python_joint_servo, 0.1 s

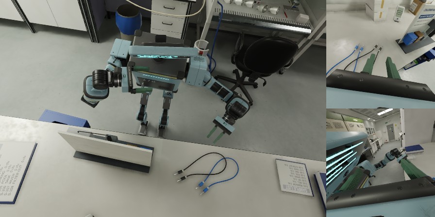R joints 105 16 -25 100 -57 71 -14, 380 -7 479, -32 94 -7, 95 32 -3, 110. L joints 45 65 15 119 -91 76 -6, 494 381 223, 69 -46 -56, -57 -82 -1, 32. Torso joints 419. Base. Camera 916 91 1123, -52 -1 -85, -17 98 10
right.servo_j([1.833, 0.285, -0.432, 1.738, -0.999, 1.247, -0.246])
right.gripper.move(0.110)
left.servo_j([0.792, 1.130, 0.256, 2.073, -1.592, 1.335, -0.102])
left.gripper.move(0.032)
torso.move(0.419)
base.move(0.000, 0.000, 0.000)

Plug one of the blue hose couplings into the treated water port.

left.servo_j([0.970, 1.116, 0.007, 1.914, -1.638, 1.331, -0.181])
